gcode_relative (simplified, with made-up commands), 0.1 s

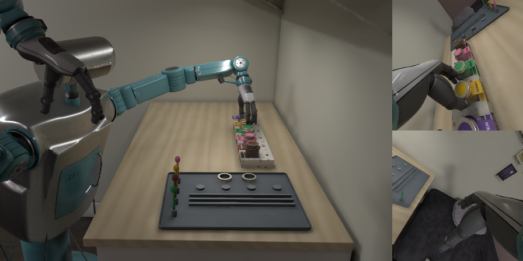R 445 -314 360, 0 0 -100, 100 0 0, 96, tips 15 -12 123, 21 106 124, 4 106 125. L 597 545 83, 0 0 -100, -62 79 -1, 53, tips 16 -13 124, 24 -81 125, 6 -81 126. Base. Camera 880 -840 566, -32 88 -36, 94 34 0

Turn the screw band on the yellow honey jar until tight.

T2 G91 G1 X-0.3 Y0.8 Z-0.1 A0.0 B0.0 C6.7 S52.6
